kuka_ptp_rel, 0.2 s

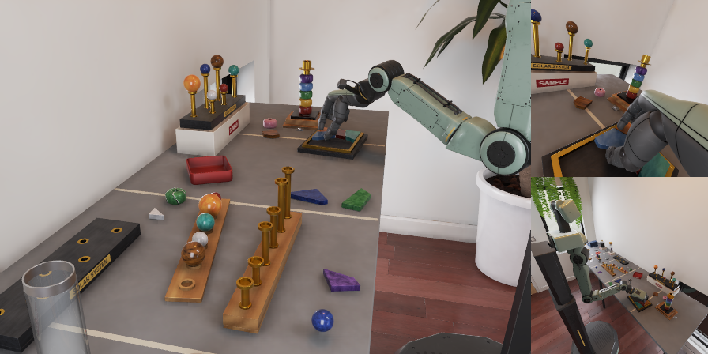R joints 38 -8 123 -10 -64 37, 471 -304 40, 39 -5 -92, 35 -92 19, 25, tips 20 26 148, 20 86 150, 8 54 76, -13 51 68. Torso joints 655. Base. Camera 431 1057 452, 14 -91 -38, -99 -16 0

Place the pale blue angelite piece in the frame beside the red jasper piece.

GRIP(32.1)
SET_thumb({thumb_x -0.9, thumb_y -4.9, thumb_z 0.8})
SET_index({index_x -0.1, index_y 2.0, index_z 0.0})
